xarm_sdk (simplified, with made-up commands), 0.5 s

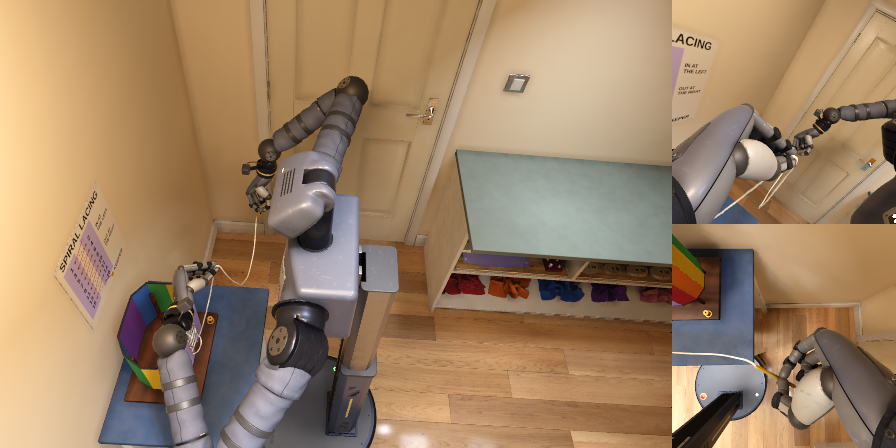R 227 -374 321, -36 54 -76, 75 -32 -58, 0, tips 18 36 106, 20 50 108, 7 44 66, -10 42 59, -22 41 53. L 302 -14 537, -61 -73 -32, -72 67 -19, 0, tips 14 -39 125, 21 -49 125, 4 -47 126, -12 -47 122, -27 -49 109. Base. Camera 46 649 1600, -4 -61 -79, -100 -3 7
right.set_servo_cartesian([227.4, -374.2, 320.5, -142.5, -16.9, 53.9])
right.set_gripper_position(0)
right.move_thumb(18.2, 35.9, 106.5)
right.move_index(19.6, 50.0, 108.0)
right.move_middle(6.8, 43.9, 65.8)
right.move_ring(-9.6, 42.0, 58.5)
right.move_little(-21.5, 40.6, 53.2)
left.set_servo_cartesian([302.0, -13.6, 537.2, -149.5, -68.4, -162.0])
left.set_gripper_position(0)
left.move_thumb(14.4, -39.4, 125.2)
left.move_index(21.3, -49.4, 125.4)
left.move_middle(4.5, -46.9, 125.7)
left.move_ring(-12.2, -47.4, 121.9)
left.move_little(-27.3, -49.0, 109.5)
base.move(0.0, 0.0, 0.0)

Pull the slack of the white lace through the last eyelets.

right.set_servo_cartesian([227.8, -372.8, 321.4, -142.5, -16.9, 53.9])
right.move_thumb(18.2, 38.8, 105.5)
right.move_index(20.3, 46.3, 105.2)
right.move_middle(6.8, 43.9, 66.7)
right.move_ring(-9.7, 41.6, 59.6)
right.move_little(-21.4, 40.1, 54.2)
left.set_servo_cartesian([303.4, -13.0, 536.0, -149.5, -68.5, -162.0])
left.set_gripper_position(4)
left.move_thumb(15.8, -53.8, 120.8)
left.move_index(20.3, -41.7, 122.5)
left.move_middle(4.5, -43.2, 124.2)
left.move_little(-27.2, -49.4, 109.5)
base.move(-0.1, 0.0, 0.0)
